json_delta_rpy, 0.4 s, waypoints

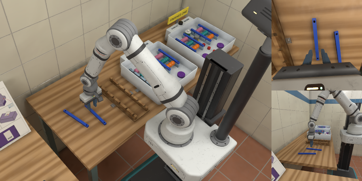R 231 -442 56, -1 0 -100, 100 7 -1, 30. Base. Camera 712 370 1255, -47 -47 -75, -76 65 7

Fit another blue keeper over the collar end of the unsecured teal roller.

{"arm": {"position": {"x": -0.5, "y": -0.8, "z": -43.6}, "rotation": {"roll": -0.1, "pitch": -0.3, "yaw": -0.5}}, "base": {"forward": 0.2, "left": 0.0, "turn_left": 0.0}}
